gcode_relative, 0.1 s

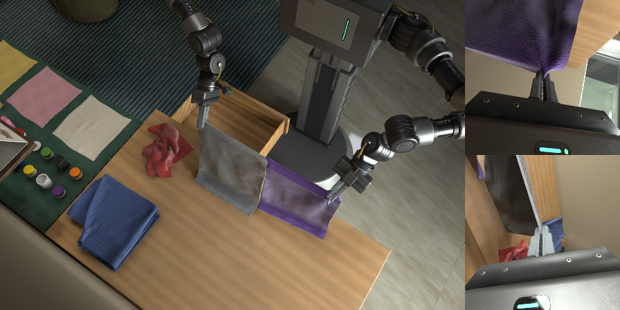R 621 -181 1201, 66 23 -71, 73 0 68, 3. L 621 304 1199, 66 -23 -71, 15 97 -17, 4. Base. Camera 1197 355 2482, -37 -27 -89, -54 84 -3

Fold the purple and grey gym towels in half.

T1 G91 G1 X8.4 Y-0.1 Z5.5 A-0.2 B-1.9 C0.2 S0.0
T2 G91 G1 X8.3 Y-0.1 Z5.7 A0.2 B-2.0 C0.2 S3.0
